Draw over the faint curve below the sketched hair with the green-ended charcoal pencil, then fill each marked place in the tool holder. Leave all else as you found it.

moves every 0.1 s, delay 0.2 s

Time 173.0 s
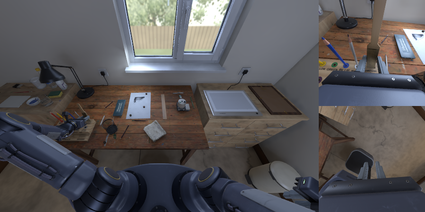C550 R614630249500600500564500424022e546536232 L355673370501554584600500499031e381574289 E500550

hold
L502499500
hold
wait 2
L501503497504500499500
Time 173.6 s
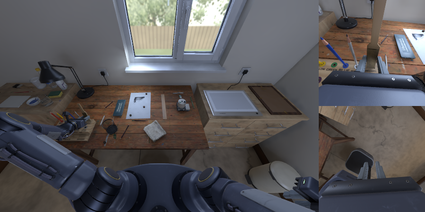C550 R613630249500600500564500424022e546536232 L356673370500554584600500499031e381574289 E500550

L501506495507500499500
L500509495508500500500
L500509496508500500500
L500510497506500500500
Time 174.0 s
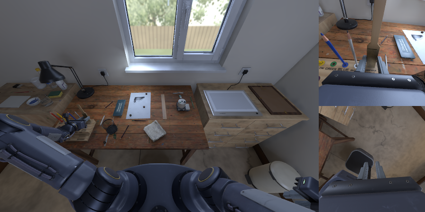C550 R613630249500600500564500424022e546536232 L356674369501551586600500499031e379576289 E500550

L501510498
L501509499501500501500
L501506500501500501516
L501503500500500500500
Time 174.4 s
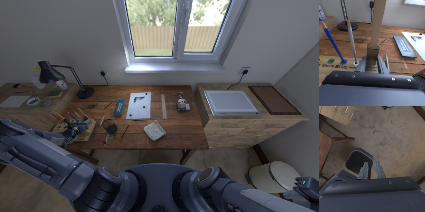C550 R614630249500600500564500424022e546536232 L356679368501543590600500499031e375583289 E500550

hold
hold
hold
L500499499
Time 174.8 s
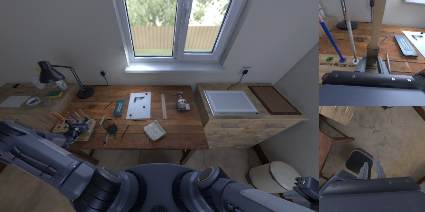C550 R614630249500600500564500424022e546536232 L356681368500542591600500500032e375585289 E500550

hold
hold
hold
hold
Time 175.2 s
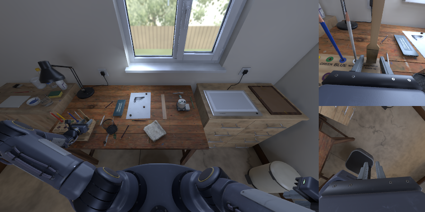C550 R613630249500600500564500424022e546536232 L356681368500543590600500500047e375585289 E500550

hold
L501490483
L500481465499499500500
L499476454495497500500
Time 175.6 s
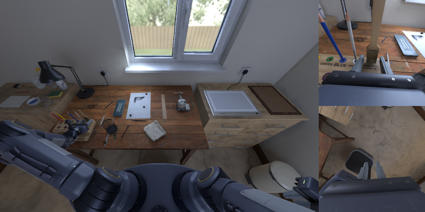C550 R613630249500600500564500424022e546536232 L356681368500543590600500500047e375585289 E500550

L498475450491495500500
L498474448488493499500
L497474445486491499500
L499473443486491498500
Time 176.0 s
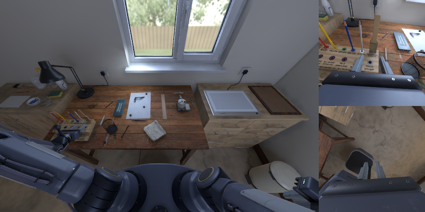C550 R613630249500600500564500424022e546536232 L355671347495551586600500505047e379571280 E500550

L501473441485490497500
L503473442485490497500
L506473442485489497500
L508474443486489496500
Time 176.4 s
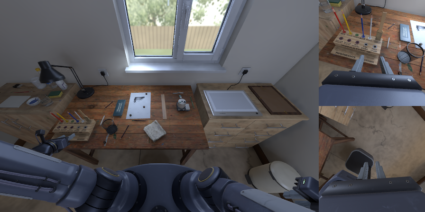C550 R613630249500600500564500424022e546536232 L354659322486568572598500520047e393552269 E500550

L510474443485488495500
L513475443484488494500
L515475443484487493500
L517476442483486491500
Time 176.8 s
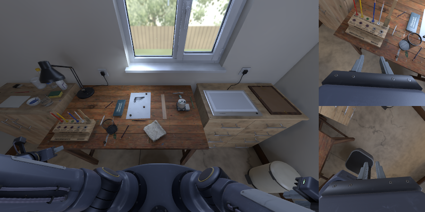C550 R613630249500600500564500424022e546536232 L358648298480583553593500536047e414539258 E500550

L519477441482485490500e544492494
L522478441481483489500
L525479442482482487500
L528480443483481486500
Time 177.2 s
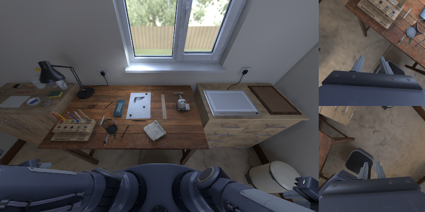C550 R613630249500600500564500424022e546536232 L366638273483595527583499555047e434534250 E500550

L528482448485482486500
L518488468490488490500
L507495488
hold
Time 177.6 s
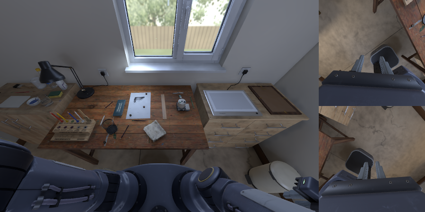C550 R613630249500600500564500424022e546536232 L377630250498600502566500575047e446533253 E500550

hold
L499500501
hold
B503501500
L500500500 B512504500
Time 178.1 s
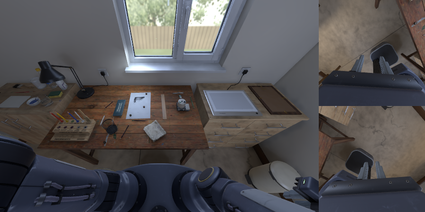C550 R613630249500600500564500424022e546536232 L378629249500600500565500576047e446533254 E500550

B526508501
B539511501
B549514501
B554516501
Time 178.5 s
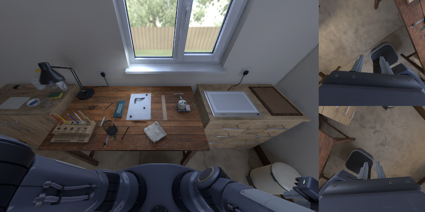C549 R613630250500600501564501423022e545536233 L378629250500600501565500576047e446533256 E500550

B558518501
B558518501
B553516501
B547513501
